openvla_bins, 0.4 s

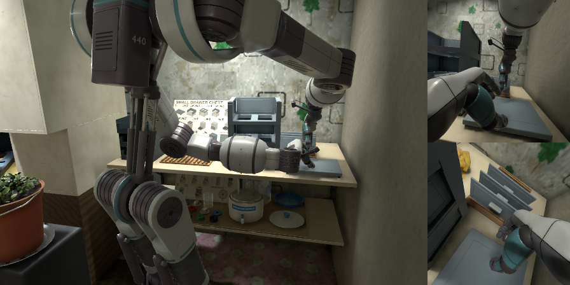R 460 24 1443, -10 98 -15, 25 17 95, 56, tips 21 20 153, 30 96 155, 6 96 154. L 414 69 1284, 65 44 62, 18 70 -69, 56, tips 21 -20 154, 30 -96 155, 5 -96 155. Base. Camera 1253, -3 -96 -27

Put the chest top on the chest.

130 133 128 128 128 128 121 128 128 128 128 128 128 128 128 128 130 132 130 130 128 127 120 128 128 128 128 128 128 128 128 128 128 128 128
